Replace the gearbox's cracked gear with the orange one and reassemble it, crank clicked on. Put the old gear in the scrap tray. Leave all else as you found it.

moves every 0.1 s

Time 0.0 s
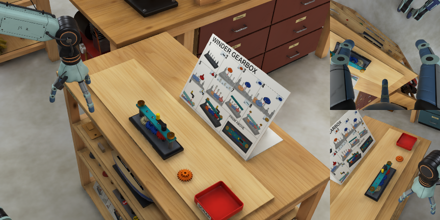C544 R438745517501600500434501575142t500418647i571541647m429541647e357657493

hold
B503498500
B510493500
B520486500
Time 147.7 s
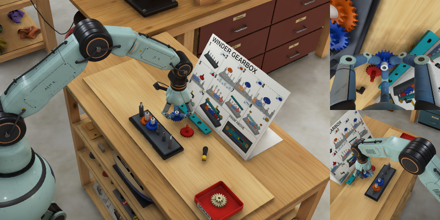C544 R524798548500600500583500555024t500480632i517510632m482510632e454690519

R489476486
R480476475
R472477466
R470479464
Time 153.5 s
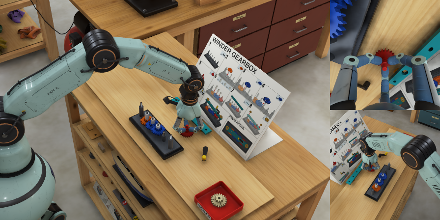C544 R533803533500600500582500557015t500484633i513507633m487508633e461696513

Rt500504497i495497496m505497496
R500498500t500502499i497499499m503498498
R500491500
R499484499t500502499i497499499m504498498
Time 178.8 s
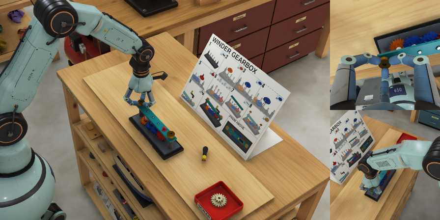C544 R489785551500600500469500405022t500481631i515510631m484510632e431669516

R501500500500551499500
R501500500500532500500
R502500500499511500500
hold
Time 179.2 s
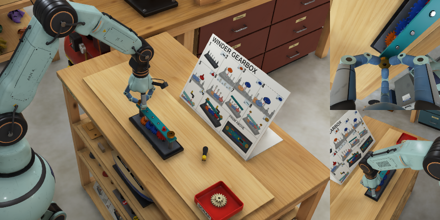C544 R489785551500600500428500431022t500481631i515510631m483510632e431668516

R502500500500500500500
hold
Rt500503498i494496496m508495494
R502499500500502500500t500501500i498499499m503498498
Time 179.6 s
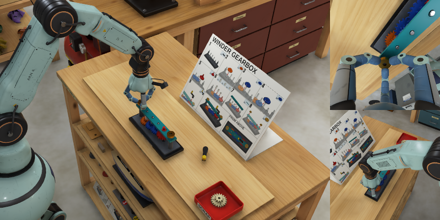C544 R489785551500600500427500431022t500481631i515510632m483510632e431668516

R501499500500500500500t500499500i501500500m499500500
R501499500500478500500t500497500i503502500m497501500
R501499501500454500500t500496500i504502500m497502500
R501500501501443500500
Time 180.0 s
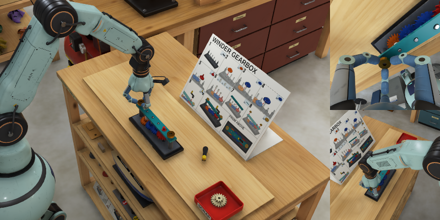C544 R490785551500600500453500412028t500478631i518512632m481511632e431668516

R500500501501441500500m498501500
R500500500500441500500i502501500
R500500500500441500500t500499501
R500500501500441500500t500499501
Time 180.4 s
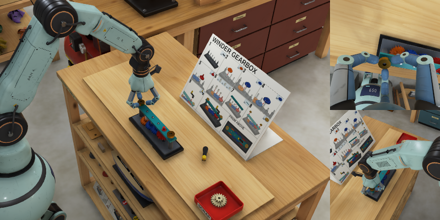C544 R490785551500600500540500408032t500476631i520513632m479512632e431668516

R499500501501442500500t500499501i501500501
R499500500501441501500
R500500500500441501500
R500500500500441500500
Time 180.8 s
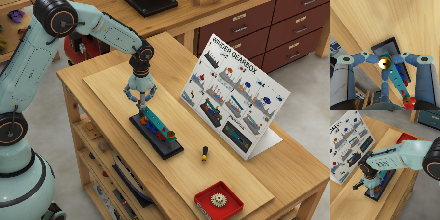C544 R489785552500600500593500463033t500475632i521513633m479512632e431668516

R499500500501441500500
R499500500501441500500
R500500500500441500500
R500500500500442500500
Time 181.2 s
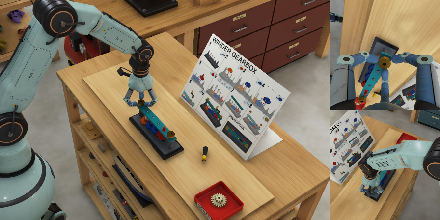C544 R489785552500600500587500549034t500475632i521513633m479512632e431668516

R500500499500441500500
R500500499500440500500
R500500499500441500500
R500500500500442500500
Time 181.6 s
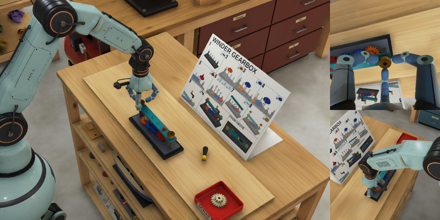C544 R489785551500600500515500599034t500475632i521513633m479512632e431668516

R500500500500441500500t500505500i496497500m504498500
R500500499500441500500
R500500499501445500500t500505500i496497500m504498500
R500500500500463500500t500500499i498499499m501499500
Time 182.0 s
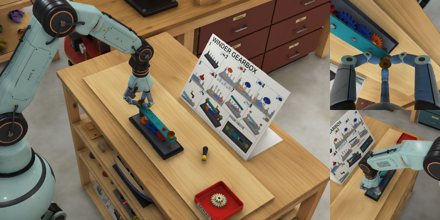C544 R489785551500600500426500567025t500480632i518511633m482511633e431668516

R500500500500487500500t500501498i496497497m504498497
R500500500500519500500t500504497i492495494m508496495
R500500500500546500500t500504498i493496496m507496496
R500500500500557500500i493497496m506496496
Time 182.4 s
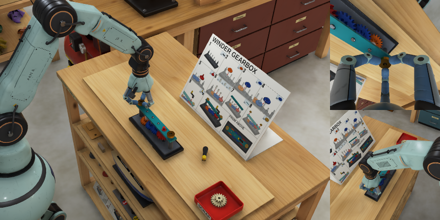C544 R489785551501600500442500582022t500481631i517508631m484510632e431668516

R500500501500558500500t500503498i492497495m507495495
R500500501499559500500t500504498i491497495m508494495
R500500501500559501500m508494494
R500500500500559500500
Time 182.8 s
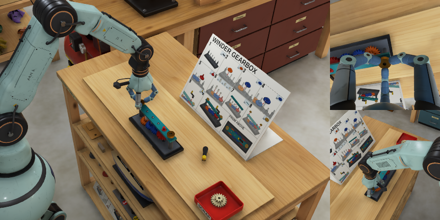C544 R489785551500600500516500599022t500481631i517508631m483510632e431668516

R500500500500559500500t500505497
R501500501500558500500
R501500501500560500500
R501500500500559500500
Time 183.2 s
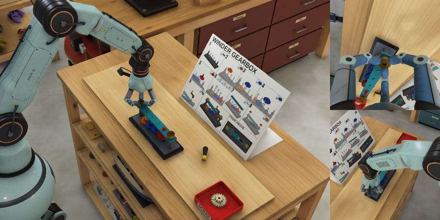C544 R489785552500600500592500539022t500481631i516508631m483509632e431668516

R501500500500560500500
R501500500499559500500
R501500500499559500500
R501500500500559499500
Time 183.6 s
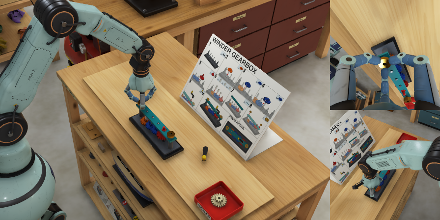C544 R490785552500600500587500451022t500481631i516508631m483509632e431669516

R501500500500558499500
R501500500500558500500
R501500500499559500500
R500500500499559500500
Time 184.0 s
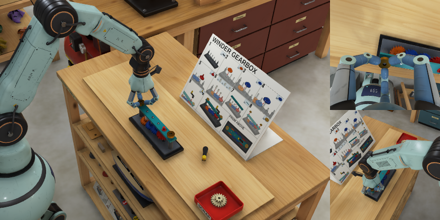C544 R490785551500600500528500404022t500481631i516509631m483509632e431668516

R500500500500559500500
R500500499500559500500
R500500500499554500500
R501500500499534500500
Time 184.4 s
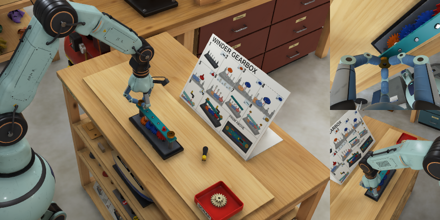C544 R490785551500600500435500424022t500481631i516509631m483510632e431668516

R501500500500512500500
hold
hold
R500500500500502500500t500504498i494497497m508496495
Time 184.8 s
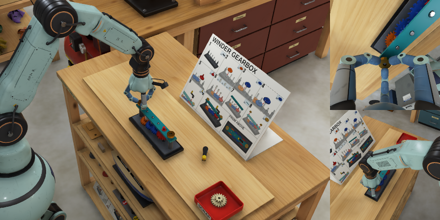C544 R490785551500600500427500431022t500481631i516509631m483510632e431668516

R500500500500501500500t500501499i498499499m503498498
R501500500500479500500t500499500i501501500m499500500
R501500501500454500500t500497500i503502500m497502500
R500500501500442500500t500496500i504502500m497502500
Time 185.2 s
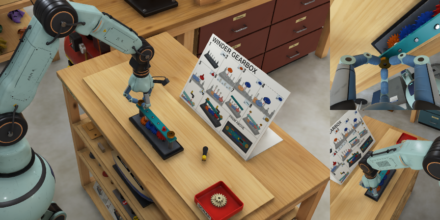C544 R490785551500600500443500418024t500481631i516510631m481509632e431668516

R500501500500440500500m498502500
R500500500500441500500
R500500501500441500500t500499501i502501500m500501500
R499500501501441501500t500498502i502501501
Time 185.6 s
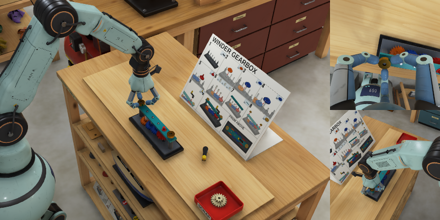C544 R490785551501600500529500404031t500477631i520511631m479512632e431668517

R499500500501441501500
R500500500500441500500
R500500500500441500500
R499500500501442500500
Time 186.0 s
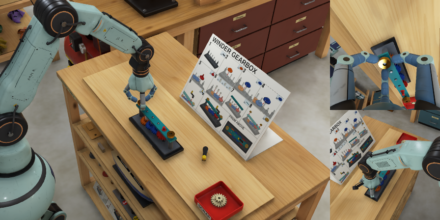C544 R489785552500600500597500474033t500475632i521512632m479512632e431668517

R499500500501441500500
R500500500500441500500
R500500500500441500500
R500500500500441500500
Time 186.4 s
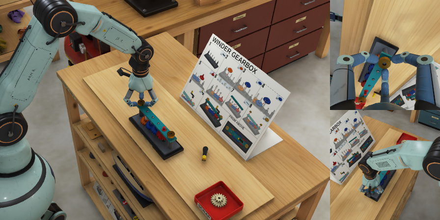C544 R489785552500600500580500560033t500475632i521512632m479512632e431668516

R500500499500442500500
R499500499500441500500
R500500499500441500500
R500500500500441500500
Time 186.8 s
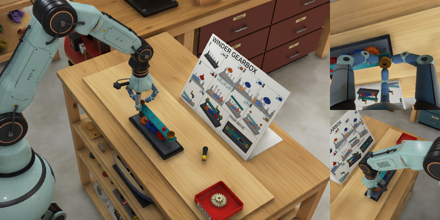C544 R489785551501600500505500600033t500475632i521512632m479512632e431668516

R500500500500440501500t500506500i496498500m504498500
R500500499500441500500
R501500499500445500500i496498500
R500499500500463500500t500500499i499499500m501499500
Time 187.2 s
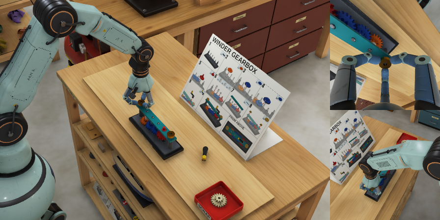C544 R489785551500600500426500567025t500481633i518511632m482511632e431668516

R500500500500487500500t500502498i496497497m505497497
R500500500500519500500t500505496i492495494m509495494
R499500500500546500500t500506497i491495494m510495494
R500500501500557500500t500506498i490496495m509494495
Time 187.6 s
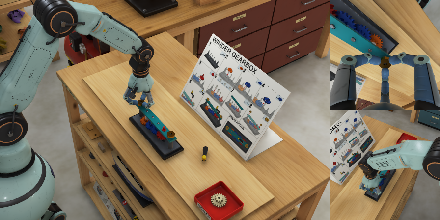C544 R489785551500600500442500581022t500481631i517509631m484510631e431668516

R500500501500559500500t500506497
R500500501500559500500
R500501501499559500500i490496494
R500501501499559500500
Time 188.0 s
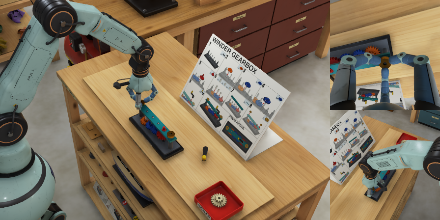C544 R489785551500600500527500596022t500481632i517508632m484510632e431668516

R500501501500559500500
R500501501500559500500t500506497i491497495m508495495
R501501501500559500500
R501501501500559500500
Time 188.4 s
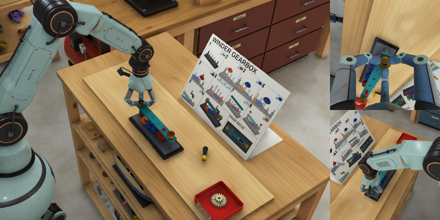C544 R489785552500600500587500549022t500481632i517508632m484509632e431668516

R501501501500559500500
R501501501499559500500
R501501501499559500500
R501501500500559500500
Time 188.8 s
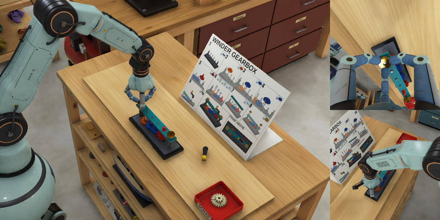C544 R489785552500600500588500452022t500481632i516509632m483509632e431668517

R501501500500559499500
R501501500499559500500
R501501500499558500500
R501501499500559500500
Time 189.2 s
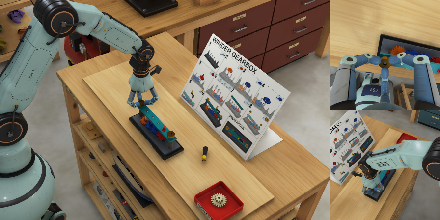C544 R490785552500600500517500401022t500481632i516509632m483510632e431669516

R501501499500559499500t500505498i492497496m507495495
R501501499499559500500
R501501499499554500500
R500501499500534500500
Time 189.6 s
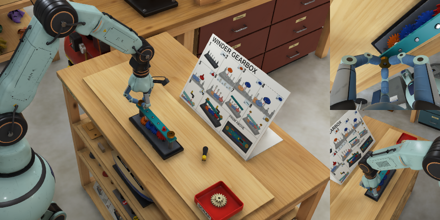C544 R490785551500600500435500424022t500482632i516509632m483510632e431668516

R500501500500512500500
hold
hold
R500501500500502500500t500503499i495498497m506496497
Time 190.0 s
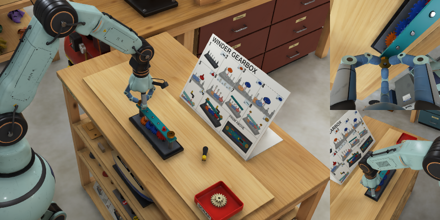C544 R490785551500600500427500431022t500482632i516509632m483510632e431668516

R500501500500501500500t500501500i498499499m502499499
R500501500500479500500t500499500i501501500m499500500
R500501500500454500500t500497500i503502500m497502500
R500501500500442500500t500495500i504502500m496503500
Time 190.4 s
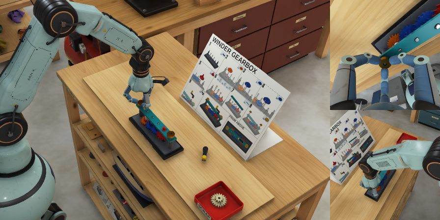C544 R490785551500600500452500412025t500480632i517510632m481510632e431668516

R500501500500440500500
R500500501500441500500i503501500
R500500501500441500500t500499500i502501500
R500500500500441501500t500499500
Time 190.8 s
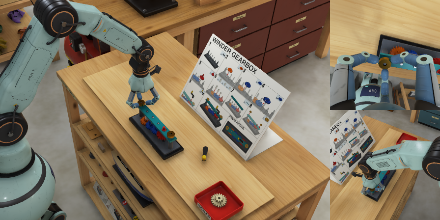C544 R490786552501600500529500404032t500476632i520511632m478512632e431668517

R500500500501442501500t500499501i501501501
R500500501501441500500
R499500500501441500500
R499500500500441500500
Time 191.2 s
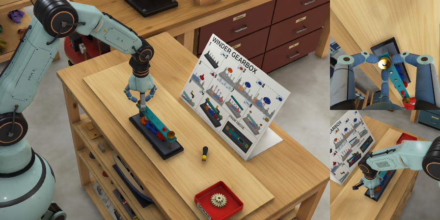C544 R490786552500600500593500463034t500475633i522512633m478512632e431668516

R500500500500441500500
R499500500500442500500
R499500500500442500500
R500499499500441500500
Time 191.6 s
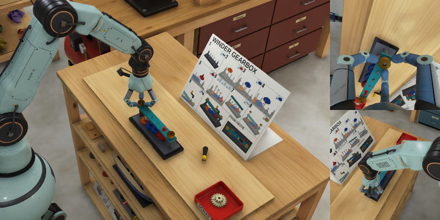C544 R489786552501600500581500559034t500475633i522512633m478512632e431668517

R500500499500440501500
R500500499500441501500
R500500500501442500500
R500500500501441500500
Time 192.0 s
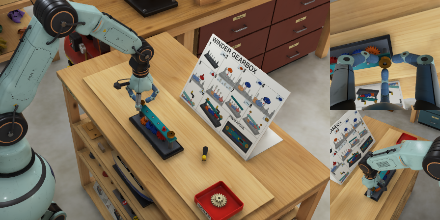C544 R489786551500600500504500600034t500475633i522512633m478512632e431668516

R500500499500441500500t500505500i495497500m504498501
R501500499500441500500
R501500500500445500500t500505500i495497500m504498500
R500500500500463500500t500500499i498499499m501499499
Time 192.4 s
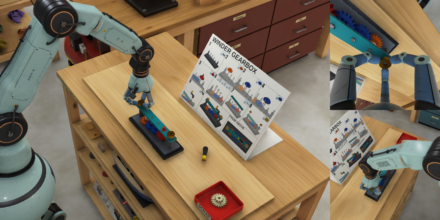C544 R489786551500600500433500574026t500480633i518510633m481511633e431668516

R500500500500487500500t500501498i496497497m504497497
R500500500500519500500t500505496i492496494m508496494
R500500500500546500500t500503499i495497497m505497497
R500500501500557499500t500501500i496499498
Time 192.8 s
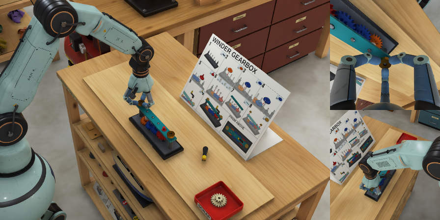C544 R489786551500600500442500581022t500481631i517509632m483510631e431668516

R500500501499559500500t500501499i495498497
R500500501500559500500t500503498i493498496m505497497
R500500501500559500500t500504498i492498496m506496497
R500500501500560500500t500505498i491498495m506496496
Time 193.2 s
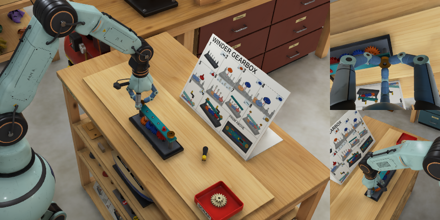C544 R489786551500600500527500596022t500481631i517508632m484509631e431668516

R500500501500559500500t500506497i490497494m507495495
R500501501500559500500
R501501501500559500500
R501501500499559500500
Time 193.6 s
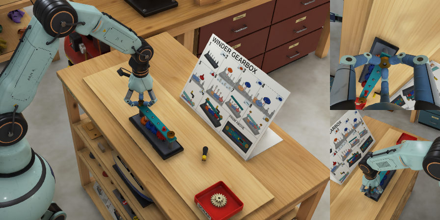C544 R489786552500600500592500539022t500481631i516508632m483509631e431668516

R501501500499560500500
R501501500500559500500
R501501500500559500500
R501501500500559500500
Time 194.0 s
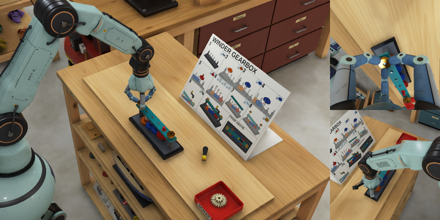C544 R489786552500600500588500452022t500481631i516508631m483509631e431669517

R501501500500559500500
R501501500500560499500
R501501500499559499500
R500500500499559500500
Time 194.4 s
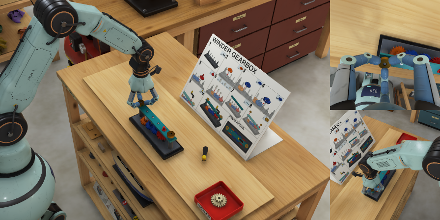C544 R490786552500600500528500404022t500481631i516509631m483509631e431669517

R500500499500559500500
R500500499500558500500
R500500500500555500500
R500500500499535500500
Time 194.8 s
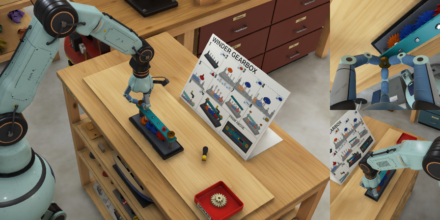C544 R490786551500600500435500424022t500481631i516509632m483509631e431668516

R500500500499512500500
Rt500504497i492498495m507496496
Rt500503498i494499496m505497498
R500500500500500500500t500502498i495499497m504498498
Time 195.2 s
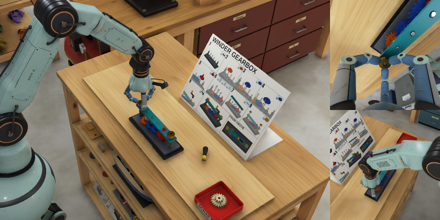C544 R490786551500600500428500431022t500481631i516509632m483510631e431669516

R500500500500503500500t500501499i498500499m501499499
R500500500500501500500t500499500i501500500m499500500
R500500500500479500500t500497500i503502500m497501500
R500501500501454500500t500496500i504502500m497502500
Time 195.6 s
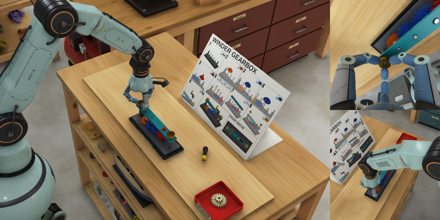C544 R490786551500600500444500417026t500479631i518510632m481510631e431669516

R500501501501443500500
R500500501500441500500
R500500501500441500500t500498501i502501500
R500500500500441500500i501501501m499500501
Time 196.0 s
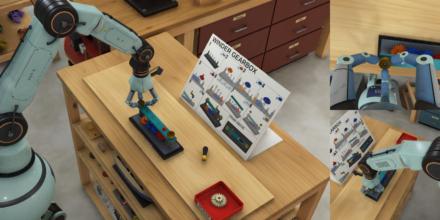C544 R490786552500600500518500402031t500477631i520511632m479512631e431669517

R500500500501441500500i501501501
R500500500501441500500t500499501m499501501
R500500500500441500500
R499500501500441500500
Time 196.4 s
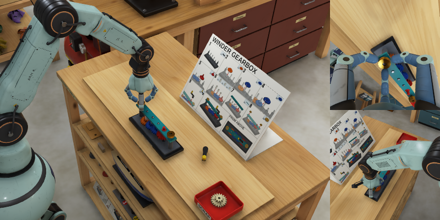C544 R490786552501600500588499453033t500475632i521512633m479512632e431669517

R499500501500441501500
R499500500500441501500
R500500499500441500500
R500500499501441500500
